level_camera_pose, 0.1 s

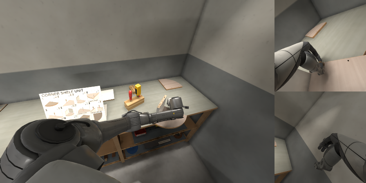R 598 242 308, 36 80 49, 37 -60 71, 48, tips 13 18 134, 25 83 135, 7 82 135, -12 83 131. L 305 677 566, 1 100 6, -17 6 -98, 0, tips 18 -41 122, 19 -61 124, 7 -49 68, -11 -47 60. Base. Head 31 40. Camera 713, 0 64 77, 100 0 0
R649561327536580549537440571048t500500500i500500500m500500500r500500500 L576669391501600506483506402000t500500500i500500500m500500500r500500500 B500500500 E500500

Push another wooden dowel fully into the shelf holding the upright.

R649561327536580549536440571048 L576669392501600506483506402001t500495498i501505497
